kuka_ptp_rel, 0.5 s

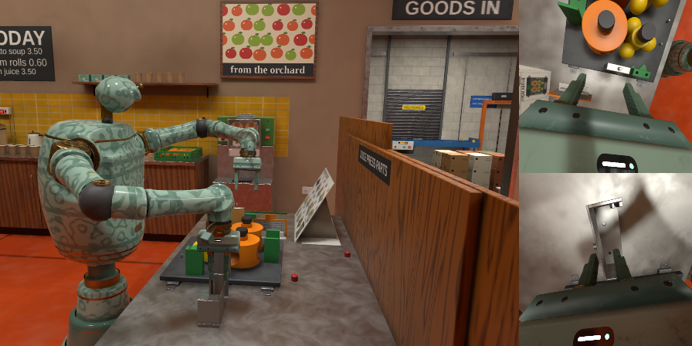R joints 79 52 -81 88 -133 105 90, 510 -327 968, -1 -1 -100, -100 -6 1, 28. L joints 114 44 -111 88 -85 84 -77, 521 202 1101, 0 -33 -94, -100 1 0, 68. Torso joints 379. Base. Camera 695 -1275 1418, -8 98 -17, 100 8 2

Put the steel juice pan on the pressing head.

R: PTP_REL {A1 -2.10, A2 -2.63, A3 0.09, A4 -4.53, A5 -0.04, A6 -2.77, A7 -0.31}
L: PTP_REL {A1 -0.03, A2 -0.06, A3 0.00, A4 -0.09, A5 0.01, A6 0.02, A7 -0.04}
